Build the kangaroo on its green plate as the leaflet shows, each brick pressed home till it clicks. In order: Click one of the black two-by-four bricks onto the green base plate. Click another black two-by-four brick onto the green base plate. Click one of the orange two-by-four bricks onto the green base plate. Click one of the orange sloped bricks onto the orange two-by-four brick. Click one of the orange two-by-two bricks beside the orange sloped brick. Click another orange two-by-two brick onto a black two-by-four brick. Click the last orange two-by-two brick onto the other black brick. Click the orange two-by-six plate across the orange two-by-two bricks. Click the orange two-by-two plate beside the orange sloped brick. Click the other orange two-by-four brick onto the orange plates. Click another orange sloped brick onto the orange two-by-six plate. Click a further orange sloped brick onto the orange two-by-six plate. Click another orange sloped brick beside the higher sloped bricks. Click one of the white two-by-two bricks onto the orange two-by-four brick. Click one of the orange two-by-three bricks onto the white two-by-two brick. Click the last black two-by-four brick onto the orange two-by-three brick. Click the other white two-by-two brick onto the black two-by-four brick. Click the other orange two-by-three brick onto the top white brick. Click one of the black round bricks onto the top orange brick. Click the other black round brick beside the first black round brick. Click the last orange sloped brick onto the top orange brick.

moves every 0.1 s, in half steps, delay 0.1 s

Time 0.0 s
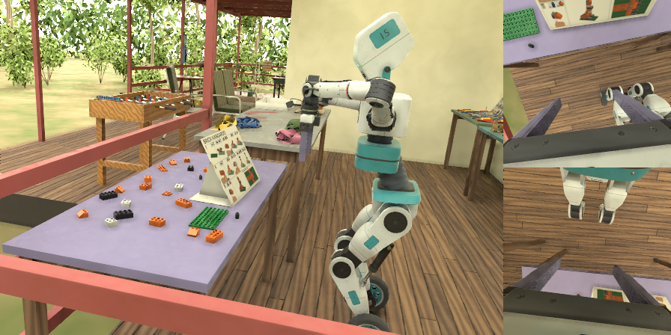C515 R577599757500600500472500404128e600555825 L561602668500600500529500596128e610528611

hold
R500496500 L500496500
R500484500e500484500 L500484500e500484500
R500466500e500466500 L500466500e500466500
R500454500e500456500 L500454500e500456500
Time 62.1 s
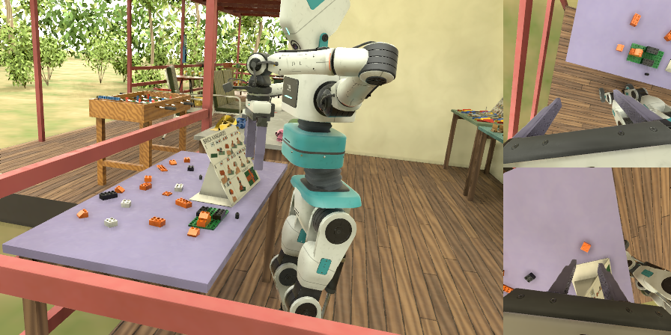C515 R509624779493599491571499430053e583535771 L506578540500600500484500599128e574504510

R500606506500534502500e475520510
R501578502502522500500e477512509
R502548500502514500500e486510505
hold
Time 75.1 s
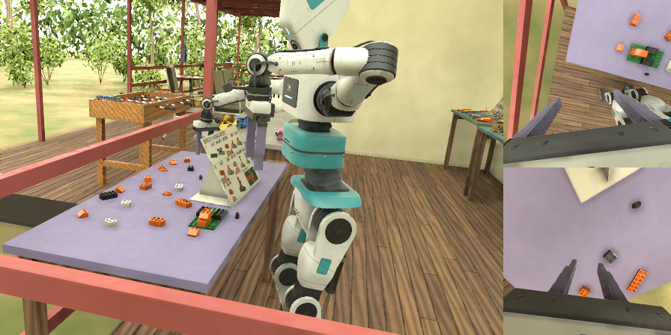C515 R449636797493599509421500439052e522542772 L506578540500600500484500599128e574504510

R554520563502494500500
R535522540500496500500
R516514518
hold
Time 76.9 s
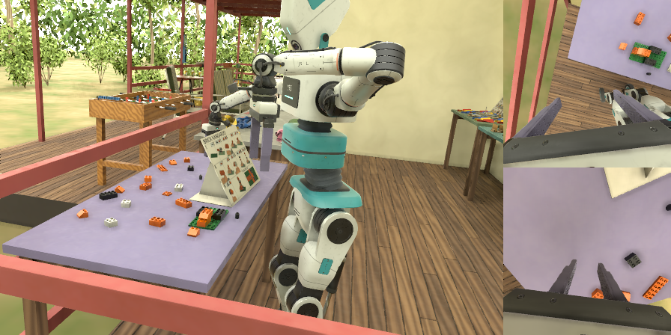C515 R452641804491599509428500431052e518542770 L512578537500600500479500598128e584504511

B500500549
R498500500 L502500500 B500500555
B500500562
B500500567
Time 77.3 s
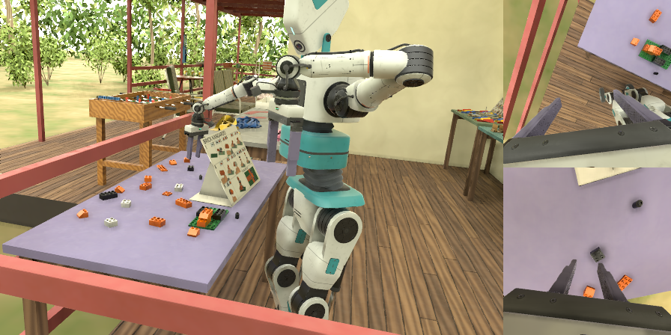C515 R432641787490599507438500421052e503542763 L526578529500600500466500594128e600504513

R500498500 B500500572
B500500575
L502500499 B500500578
R500500498 B500500581
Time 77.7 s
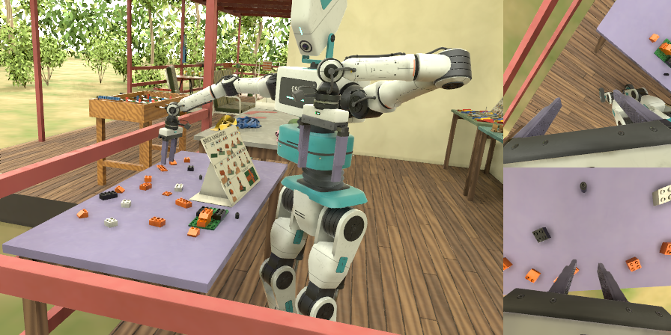C515 R401641748489599505459500409052e473542739 L556578522500600500444500583128e634504525

B500500582
B500500582
B500500581
B500500579
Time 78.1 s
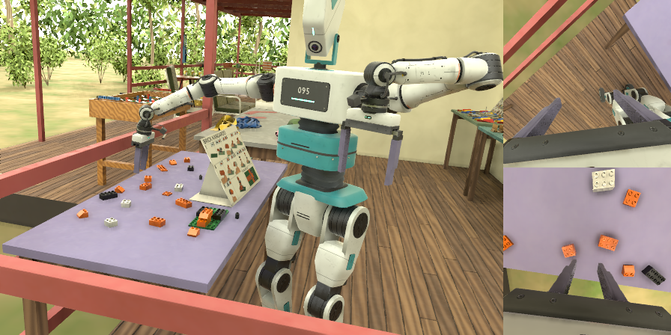C515 R382641708488599502480500402052e457542719 L583578521500600500427500569128e656505539

B500500576
B500500573
B500500569
B500500563
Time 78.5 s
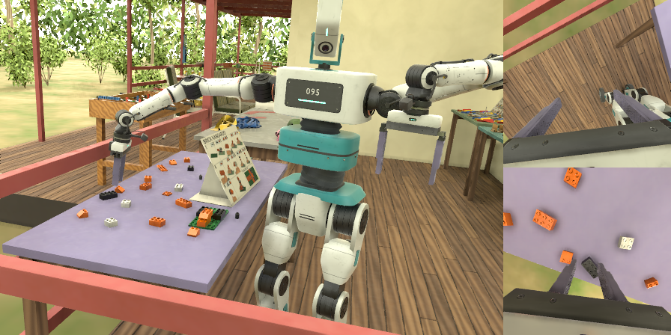C515 R372641656488599499506500400052e440542683 L614578527500600500412500548128e681505567

R500500502 L498500500 B500500557
B500500551
B500500544
R500500502 B500500536
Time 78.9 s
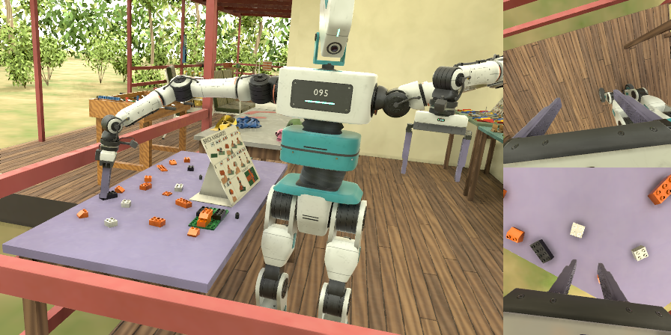C515 R372641626488599497521500402052e436542666 L631578535500600500406500534128e690504581

B500500527
B500500519
R500502502 L498500500 B500500510
R499502504 B498500503
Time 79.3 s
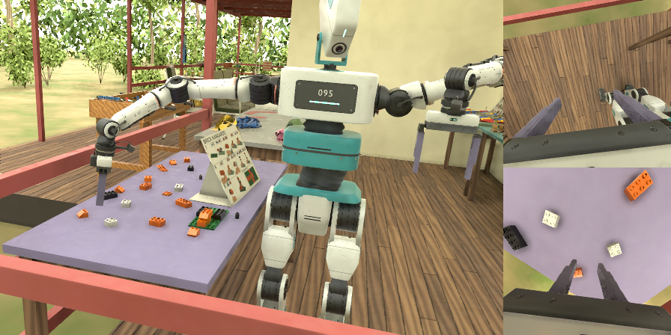C515 R374641608489599496530500405052e434542654 L640578540500600500403500525128e695504592

B491500500
B480500500
B468500501
B458500501
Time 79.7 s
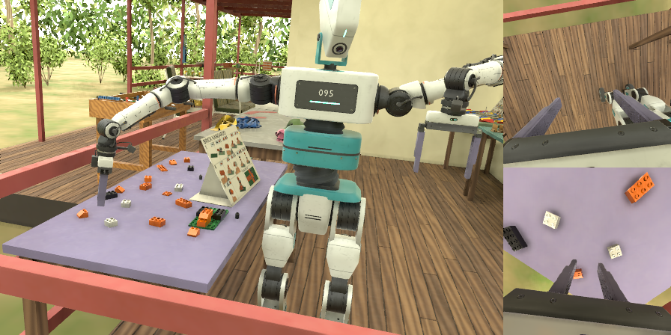C515 R376642613489599496530500405052e436542661 L642578546500600500403500525128e697504600

R500498500 B450500501
B443500500
B438500500
B435500501
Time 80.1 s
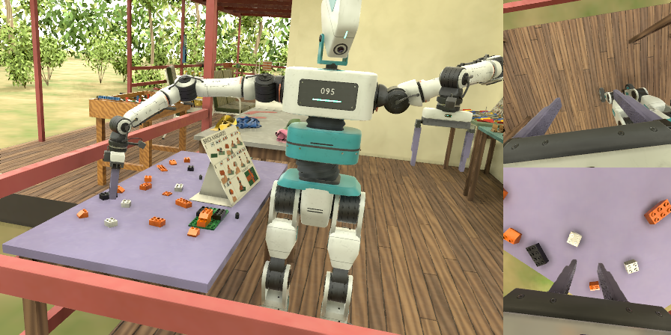C515 R380641631489599496531500405052e440542677 L647578565500600500403500524128e701504617

B434500501
B435500501
B438500501
B443500501
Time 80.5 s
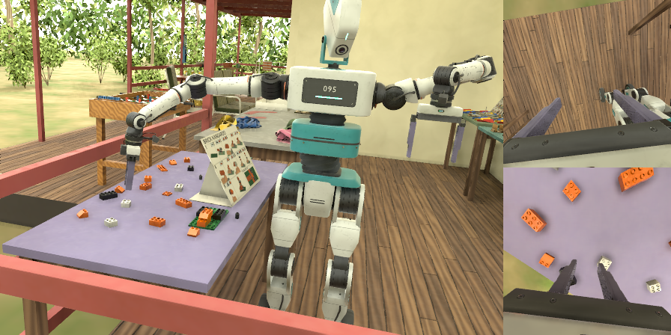C515 R388641662489599496531500405052e449541711 L655578597500600500403500524128e710504651

B450500500
B459500500
B468500500
B479500500
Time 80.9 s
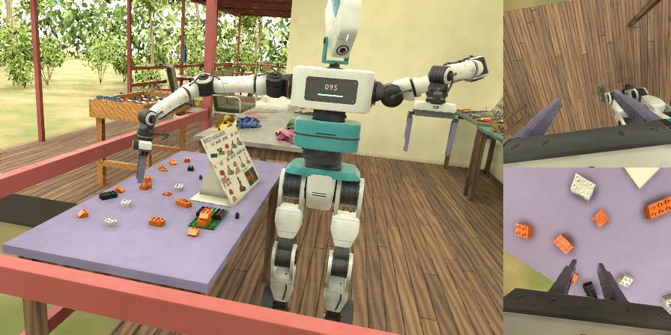C515 R393641681488599496531499405052e453541727 L659578615500600500403500524128e714504667

B490500500
B498500493
B501500478
R500500502 L498500500 B500500460
